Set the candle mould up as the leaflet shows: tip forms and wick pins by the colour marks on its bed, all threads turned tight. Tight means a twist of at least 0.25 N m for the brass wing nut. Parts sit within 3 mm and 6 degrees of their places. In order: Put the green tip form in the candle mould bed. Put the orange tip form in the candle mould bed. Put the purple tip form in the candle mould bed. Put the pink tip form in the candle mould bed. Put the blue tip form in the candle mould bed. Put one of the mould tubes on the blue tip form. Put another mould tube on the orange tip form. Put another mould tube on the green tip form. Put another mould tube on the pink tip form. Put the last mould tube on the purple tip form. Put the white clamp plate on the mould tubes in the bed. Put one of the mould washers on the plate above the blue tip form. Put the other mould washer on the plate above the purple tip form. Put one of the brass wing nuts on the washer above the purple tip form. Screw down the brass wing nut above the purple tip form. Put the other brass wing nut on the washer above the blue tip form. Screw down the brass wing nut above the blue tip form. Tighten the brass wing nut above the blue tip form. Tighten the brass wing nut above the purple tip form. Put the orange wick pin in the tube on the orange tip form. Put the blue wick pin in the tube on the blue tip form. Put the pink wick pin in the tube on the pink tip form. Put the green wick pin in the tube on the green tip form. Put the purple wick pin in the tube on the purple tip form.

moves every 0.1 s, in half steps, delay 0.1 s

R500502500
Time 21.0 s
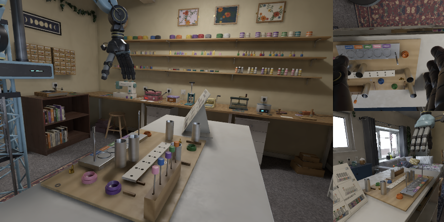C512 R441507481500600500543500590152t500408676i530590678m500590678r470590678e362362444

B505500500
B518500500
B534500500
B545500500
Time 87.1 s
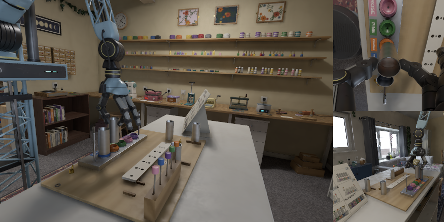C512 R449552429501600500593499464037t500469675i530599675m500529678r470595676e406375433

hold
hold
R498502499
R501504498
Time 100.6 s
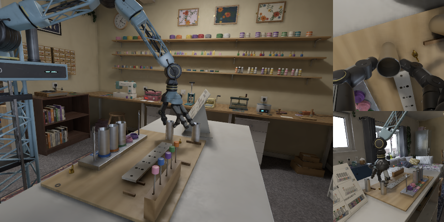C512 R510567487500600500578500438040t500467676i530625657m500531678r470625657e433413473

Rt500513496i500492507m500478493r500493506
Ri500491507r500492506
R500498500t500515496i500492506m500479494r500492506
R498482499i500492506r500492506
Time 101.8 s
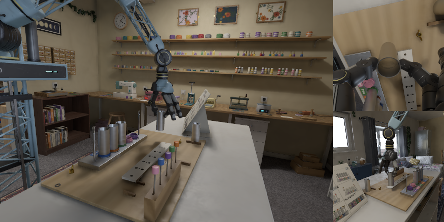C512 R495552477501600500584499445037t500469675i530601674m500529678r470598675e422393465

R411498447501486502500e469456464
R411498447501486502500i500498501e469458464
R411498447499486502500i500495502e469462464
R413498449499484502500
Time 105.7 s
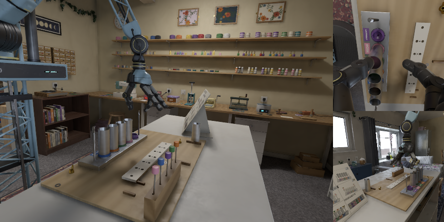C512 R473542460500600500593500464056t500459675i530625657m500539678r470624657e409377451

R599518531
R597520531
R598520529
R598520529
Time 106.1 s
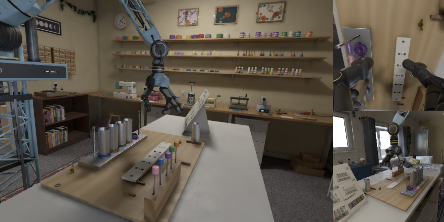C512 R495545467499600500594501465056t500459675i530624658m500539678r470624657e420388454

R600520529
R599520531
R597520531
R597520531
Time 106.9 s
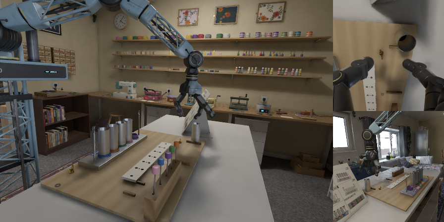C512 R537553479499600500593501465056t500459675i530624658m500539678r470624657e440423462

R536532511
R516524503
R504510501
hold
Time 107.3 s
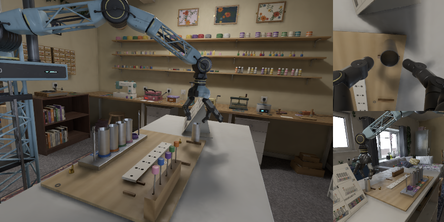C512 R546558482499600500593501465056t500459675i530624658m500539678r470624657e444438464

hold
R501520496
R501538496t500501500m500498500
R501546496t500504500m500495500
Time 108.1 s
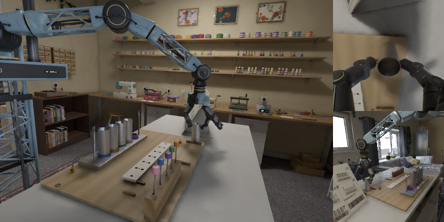C512 R546567482500600500593500464043t500465675i530624658m500531678r470625657e446443464

Rt500501499m500494498r500499501
Rt500506498i500497503m500486495r500495504
Rt500512496i500493506m500478492r500493506
R500498500t500514496i500490508m500479493r500492506
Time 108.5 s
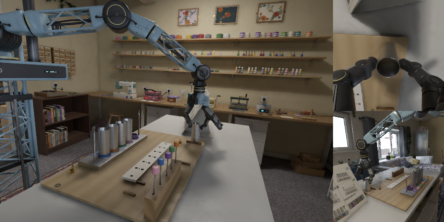C512 R546567482500600500593500464039t500467676i530624658m500529678r470623658e446443464

R496484499t500515496i500492507m500479493r500492506
R488468497i500492506r500492506
R461462493i500493505r500492505
R434466489r500492505
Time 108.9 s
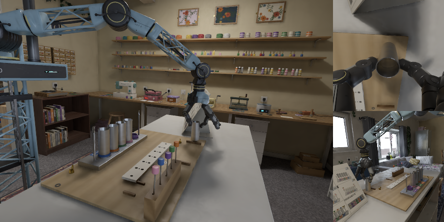C512 R545564482500600500593500464037t500468675i530614666m500528677r470613666e445439463

R415472485r500492505
R405476482r500492505
R399476483r500492505
R399476483
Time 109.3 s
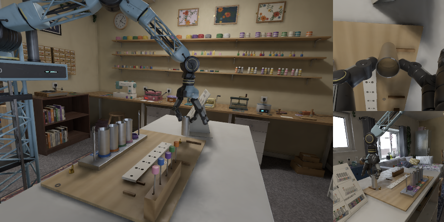C512 R529558479501600500594499465037t500468675i530606672m500528677r470603672e438418462

R398476485
R399478483
R399476483
R399476483
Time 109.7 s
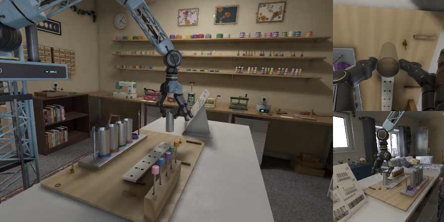C512 R507552476501600500594499465037t500468675i530605672m500528677r470598675e427399460

R398476485
R400478485
R400478485
R401480483
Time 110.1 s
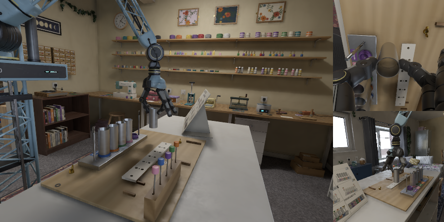C512 R485547472501600500594499465037t500468675i530605672m500528677r470598676e416385458

R408502485
R422530487
R452548492
R480550496
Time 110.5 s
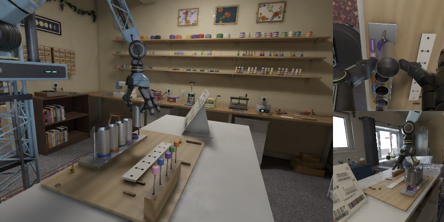C512 R466547469501600500594499465037t500468675i530605672m500528677r470598676e409377458

R494534498
R498516499
hold
hold
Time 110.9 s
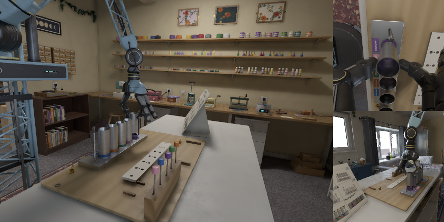C512 R463554469500600500594500465037t500468675i530605672m500528677r470598676e412381458

R501512498
R501522498
R502526499
R502524499
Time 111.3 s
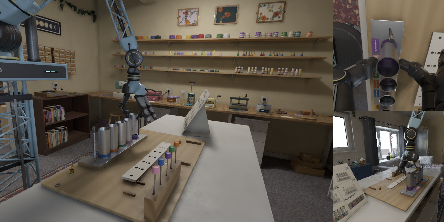C512 R463556468500600500594500465037t500468675i530605672m500528677r470598676e414382458

hold
R498506499
hold
hold
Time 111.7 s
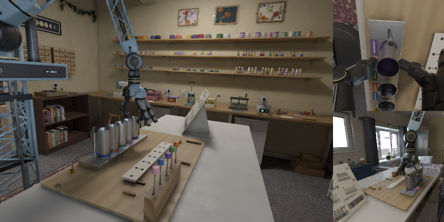C512 R463559468500600500594500465037t500468675i530605672m500528677r470598676e416384459

R500504500t500511497i500502499m500484496
R500506500t500504499i500501500m500494499
Rt500499500m500500499
Rm500500499
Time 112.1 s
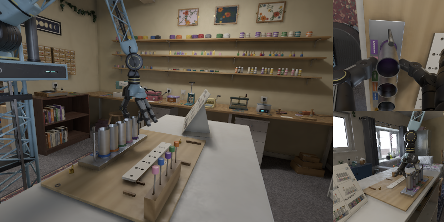C512 R463559468500600500594500465038t500468675i530606671m500529678r470598676e416385459

Rt500499500m500500499
Rt500499500
Rt500496500m500502500
Rt500492500i500507495m500507501r500509495
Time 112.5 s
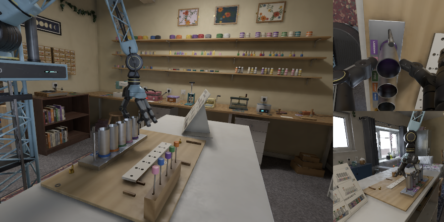C512 R463559468500600500594500465042t500466675i530605672m500531677r470598676e416385459

Rm500508501r500515491
Rt500496500i500513490m500505500r500519487
Ri500511492m500502500r500516488
Rt500496502i500507495m500504501r500508494
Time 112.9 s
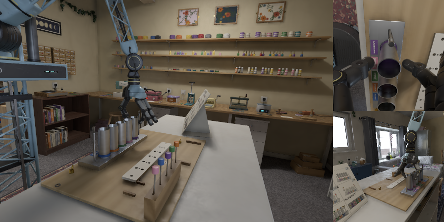C512 R463559468500600500594500465055t500460675i530611668m500538678r470614665e416385459

Rt500484505i500498501m500515503r500494504
Rt500466505i500484510m500534504r500480513
Rt500457500i500483510m500539501r500476515
Rt500464497i500481509m500535497r500480511
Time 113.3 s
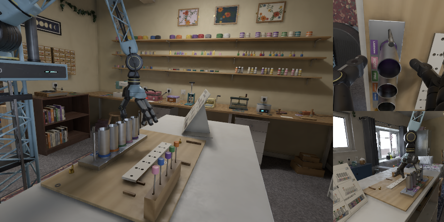C512 R463559468500600500594500465101t500438681i530605672m500562682r470607670e416385459

Rt500480496i500488505m500521496
Rt500489496r500494502
Rt500494497
Rt500496498i500499500m500501499r500498500
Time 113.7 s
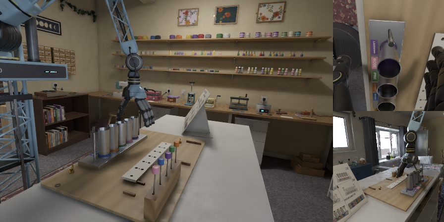C512 R463559468500600500594500465152t500411677i530591678m500590679r470591678e416385459

R501488498t500502499i500495500m500497499r500496500
R501470498t500507500i500492500m500493500r500493500
R506450487t500509500i500491500m500491500r500491500
R514440473t500510500i500491500m500490500r500490500
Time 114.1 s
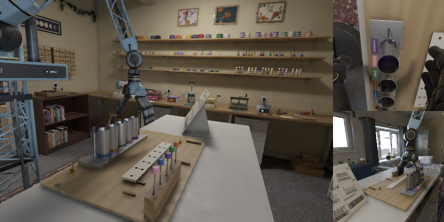C512 R463555468500600500594500465147t500413676i530584679m500584678r470584679e414383458

R530454448t500509500i500490500m500490500r500490500
R544478428498500501500t500508499i500490499m500490499r500490499
R554500416t500506499i500490499m500489499r500490499
R555510412t500506500i500490500m500489500r500490500
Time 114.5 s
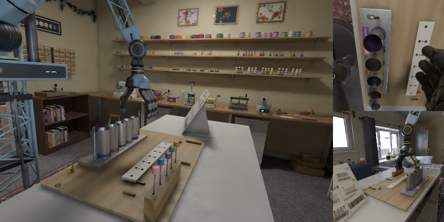C512 R471547456500600499594500465123t500424676i530571678m500571678r470571678e410378451

R553516411t500507500i500490500m500489500r500490500
R553518411498498499500t500508500i500489500m500489500r500489500e528530441
R552530417t500509500i500488500m500489500r500488500e532538447
R550542423t500510500i500488500m500489500r500488500
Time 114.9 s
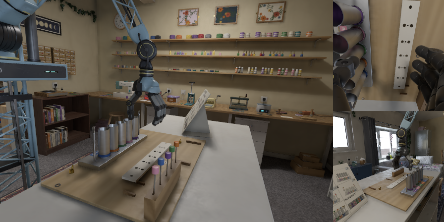C512 R483550437499600499594500466102t500431676i530558678m500557678r470558678e417384439

R540556435t500510500i500488500m500489500r500488500
R532564449t500510500i500489500m500489500r500489500
R521574464t500510500i500489500m500488500r500489500
R514580479t500510500i500489500m500488500r500489500
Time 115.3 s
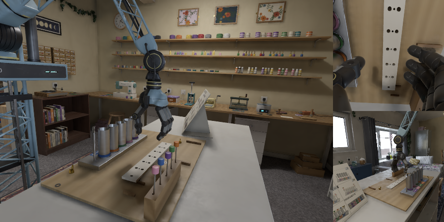C512 R491562425499600499594500466078t500442676i530544678m500544678r470544678e425395430

R507572490t500510500i500488500m500488500r500488500
R501556496t500510500i500495500m500495500r500495500
R498534499499498498500t500511500i500495500m500495500r500495500
Rt500512500i500496500m500497500r500496500
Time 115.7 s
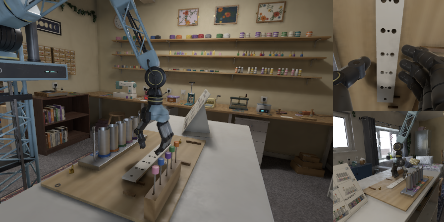C512 R492575423499600499594500466055t500454676i530533678m500533678r470533678e432407428

R500502500t500512500m500497500
Rt500503499m500498500
Rt500501499m500499500
Rt500503500
R500514500t500503500i500499500m500499500r500499500
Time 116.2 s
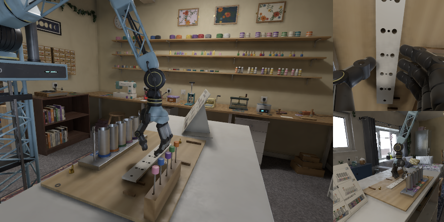C512 R492576423500600498594499467043t500463676i530529678m500529678r470529678e433408429

R499528502500502500500t500509498i500496499m500496499r500496499
R501534502t500501500i500501500m500500501r500501500
R502532501t500501500i500501500m500501500r500501500
R498522499t500500501
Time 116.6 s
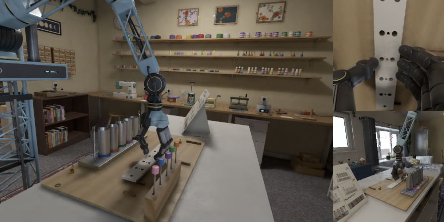C512 R492581423500600498594500466036t500468675i530528678m500528678r470528678e435411429

Rm500501500
hold
Rt500504500
hold
Rt500504500
Rt500504500
Rt500504500
Rt500504500
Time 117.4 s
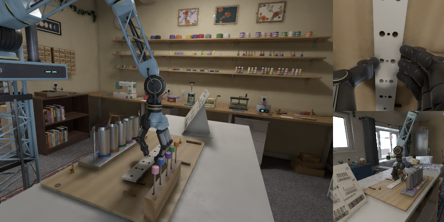C512 R492582423500600498594500466035t500470676i530529678m500529678r470529678e435412429

Rt500504500
Rt500504500
Rt500504500
Rt500504500
Rt500501500
Rt500504499i500498500m500498500r500498500
hold
Rt500505499m500497500
Rt500506498i500497499m500497499r500497499
hold
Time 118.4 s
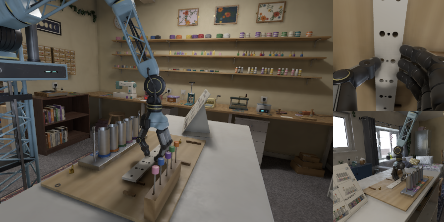C512 R492582423500600498594500466032t500474676i530529678m500529678r470529678e435412429

Rt500507498i500497499m500496499
hold
R501506498t500508498i500497500r500497500
R501494498t500509498m500496500
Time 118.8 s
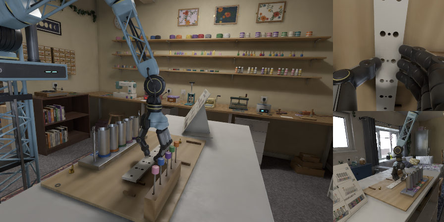C512 R492582423500600498594500466030t500474675i530527677m500527677r470528677e435412429

R501478498t500509497m500496499r500496499
R500452500t500510497i500495499m500495499
R497430503
R488418507t500511496m500494498r500494498
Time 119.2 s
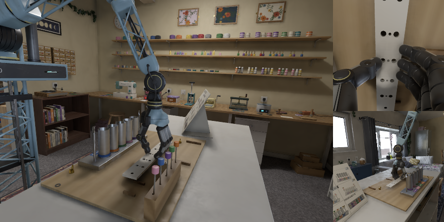C512 R492577423500600498594499466029t500475675i530528678m500528678r470528678e433408429

R476418512
R456420522t500512495i500494498m500493498
R438426532
R426432539502502501500
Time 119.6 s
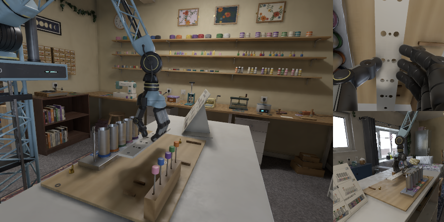C512 R487560425500600498594499466029t500475675i530528678m500528678r470528678e423393431

R419438541
R415442542
R414444543502500501500
R414448543
